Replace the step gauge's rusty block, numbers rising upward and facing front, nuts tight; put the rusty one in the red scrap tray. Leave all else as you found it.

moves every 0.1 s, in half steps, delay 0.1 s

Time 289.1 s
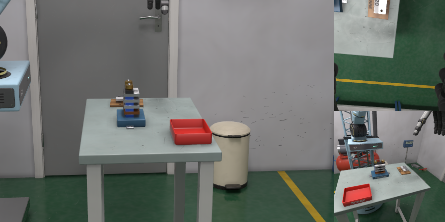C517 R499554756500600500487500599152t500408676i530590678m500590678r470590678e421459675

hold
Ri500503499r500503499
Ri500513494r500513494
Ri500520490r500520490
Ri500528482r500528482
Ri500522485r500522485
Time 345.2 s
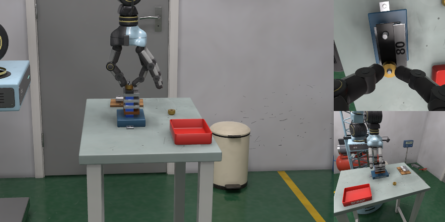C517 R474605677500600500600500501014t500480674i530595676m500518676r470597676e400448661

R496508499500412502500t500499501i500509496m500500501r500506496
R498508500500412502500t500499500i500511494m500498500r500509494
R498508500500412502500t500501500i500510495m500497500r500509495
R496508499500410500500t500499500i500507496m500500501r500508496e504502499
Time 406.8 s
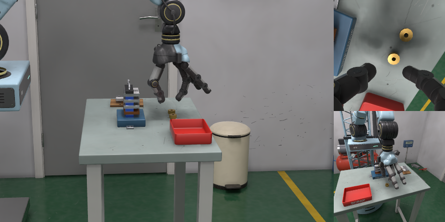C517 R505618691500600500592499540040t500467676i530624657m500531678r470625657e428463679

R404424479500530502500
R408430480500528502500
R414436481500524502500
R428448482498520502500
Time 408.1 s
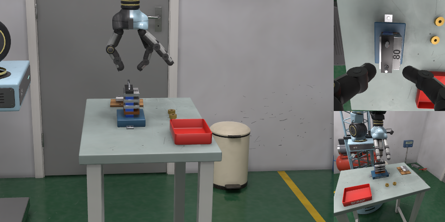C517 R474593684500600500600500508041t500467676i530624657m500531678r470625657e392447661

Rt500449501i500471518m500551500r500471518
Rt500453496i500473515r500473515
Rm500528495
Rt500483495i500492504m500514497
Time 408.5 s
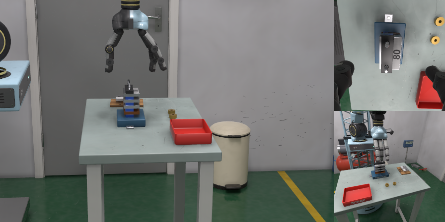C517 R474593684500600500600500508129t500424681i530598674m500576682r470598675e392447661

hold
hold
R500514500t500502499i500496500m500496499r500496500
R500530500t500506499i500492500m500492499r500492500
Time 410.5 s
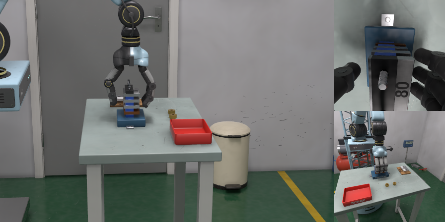C517 R474623684500600500600500508078t500444676i530545678m500546678r470545678e413456676

Rt500501500i500498500m500497500r500498500
Rt500500499i500499500m500499500r500499500
Rt500502500i500498500m500498500r500498500
Rt500507500i500495500m500495500r500495500
Rt500510500i500492500m500492500r500492500
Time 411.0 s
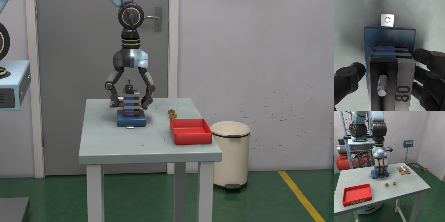C517 R474624685500600500600500508069t500451676i530543678m500543678r470543678e414456677

Rt500512500i500489500m500489500r500489500
Rt500512500i500488500m500488500r500488500
Rt500513500i500493500m500489500r500489500
Rt500502499i500499499m500499499r500499499
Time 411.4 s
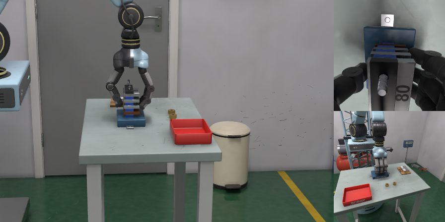C517 R475624685500600500600500508049t500462676i530534679m500534678r470534678e414456676

Rt500510497i500495498m500496498r500496498
Rt500519494i500490497m500491497r500491497
Rt500523492i500487496m500487496r500487496
hold
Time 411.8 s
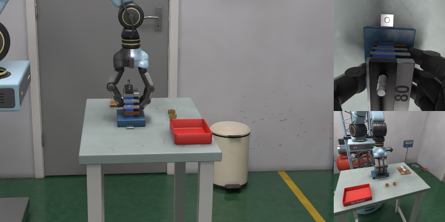C517 R475624685500600500600500508045t500465676i530533678m500533678r470533678e414456677

Rt500523492i500485496m500485496r500485496
R498494500t500523493m500486497r500485497
R498478500
R500458500
R500440500
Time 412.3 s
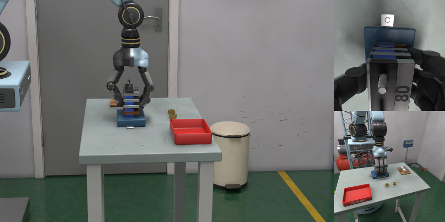C517 R474622685500600500600500508044t500465676i530532678m500533678r470533678e413456676

R498432498
R498424498
R498424500
R500428500
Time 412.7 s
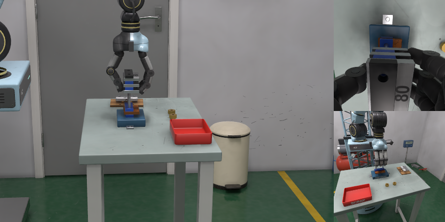C517 R475609684500600500600500508044t500465676i530532678m500533678r470533678e403451670

R502436500498500500500
R515450505
R532468511
R551500517
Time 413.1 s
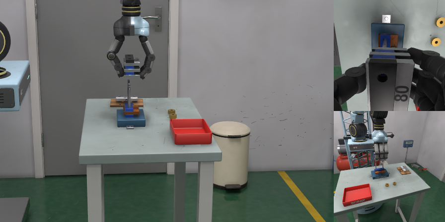C517 R476598685501600500600499508044t500465676i530532678m500532678r470532678e395448665

R561528520
R574550525
R588560528
R592562528
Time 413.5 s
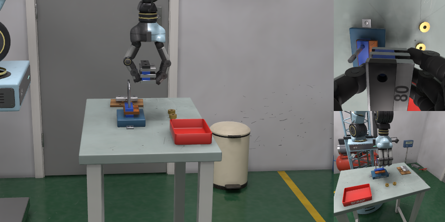C517 R490606690500600499600500508044t500465676i530532678m500532678r470532678e407453673

R586558527
R567554521e573552541
R548550517e558546533
R525540508
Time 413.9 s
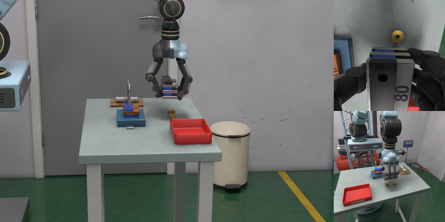C517 R507620695499600499600501508044t500465676i530532678m500532678r470532678e427465684

R510528502
R502512498
R500498500
hold
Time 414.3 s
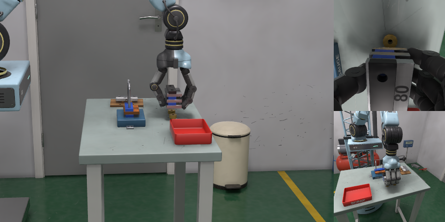C517 R509626696500600500600500508044t500465676i530532678m500532678r470532678e433470687

hold
hold
hold
R498504508
R499518516
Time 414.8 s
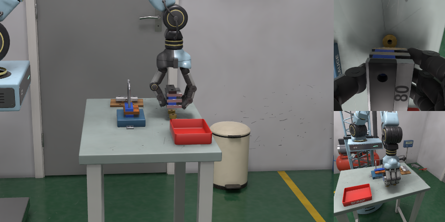C517 R509626696500600500600500508044t500465676i530532678m500532678r470532678e433470687

R500526518
R501522513
R501516504
R500510500
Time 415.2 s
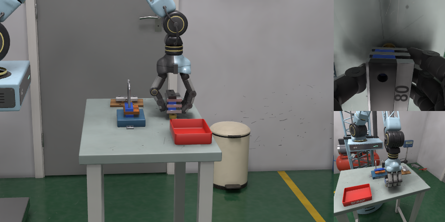C517 R509632699500600500600500508044t500465676i530532678m500532678r470532678e436473690

R500502500
hold
hold
R500494500
hold
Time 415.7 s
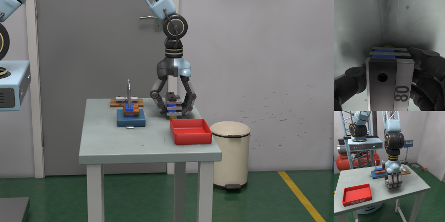C517 R510633699500600500600500508044t500465676i530532678m500532678r470532678e437474690

R500494500
hold
hold
hold
Ri500487497
hold
R500492500
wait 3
R498500500t500519494i500489497m500489497r500488496
R498502500t500507498i500496499m500496499r500495499
R498504498t500499500i500501500m500501500r500501500
hold
R498504500500502500500i500501500m500501500r500501500
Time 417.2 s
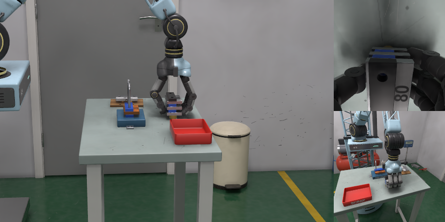C517 R510634699500600500600500508046t500463676i530532678m500533678r470533678e437474690

R498504500t500499500i500501500m500501500r500501500
Rt500498500i500503500m500503500r500502500
Rt500493500i500508500m500507500r500507500
Rt500490500i500510500m500510500r500512500
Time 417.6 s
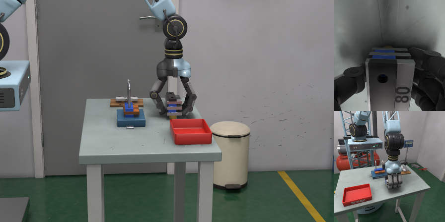C517 R509634699501600500600500507049t500462676i530534678m500535678r470535678e437474690

Rt500489500i500511500m500511500r500512500
Rt500488500i500511500m500511500r500511500
Rt500488500i500511500m500511500r500510500
Rt500488500i500512500m500512500r500511500
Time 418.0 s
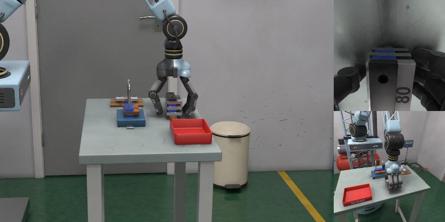C517 R509634699500600500600500507071t500452676i530546678m500546678r470547678e437474690

hold
hold
hold
hold
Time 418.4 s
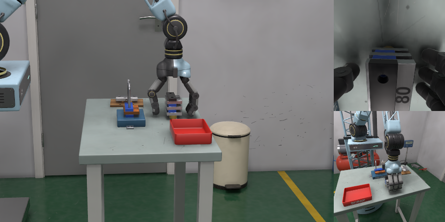C517 R509634699500600500600500507094t500440676i530557678m500557678r470557678e437474690

hold
R500496500
R500478500
R498454500
R498430498
R498414498500498500500
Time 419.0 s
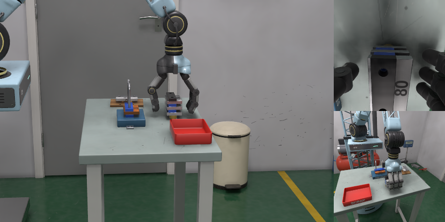C517 R509630699501600500600499507094t500440676i530557678m500558678r470558678e435472689

R494410499498478502500
R483416494494456501500
R462434486492438498500
R440450476491428496500
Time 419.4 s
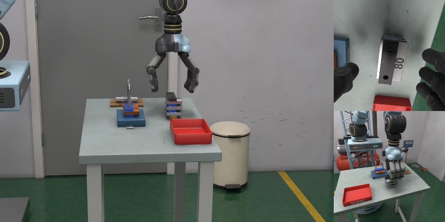C517 R508612699501600498597499522094t500440676i530557678m500558678r470558678e424463683

R427462470491422496500
R423466469491420496500
R421468468491420494500
R421468468492420492500
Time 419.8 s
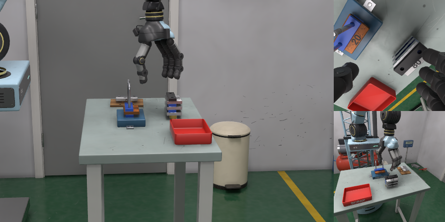C517 R494603693507600494571499571094t500440676i530557678m500558678r470558678e409453672

R421470468494422490500
R427478470495426493500
R442504475497432493500
R461534483499440494500
